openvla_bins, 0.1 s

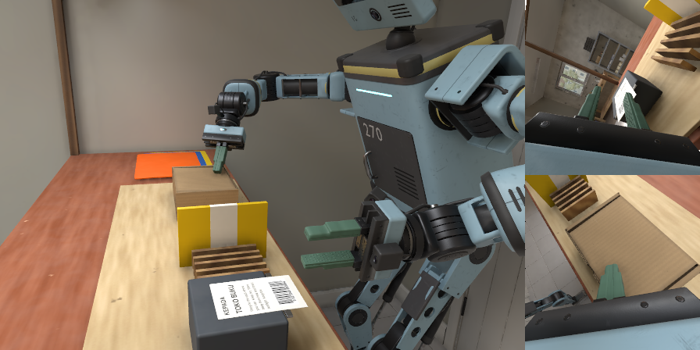R -120 -18 1042, -15 90 -40, -98 -9 17, 0. L 70 101 542, -98 6 -20, -5 87 50, 40. Base. Camera 385, 3 -96 -29

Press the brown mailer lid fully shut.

128 128 128 128 128 128 0 133 139 127 116 126 126 93 128 128 128
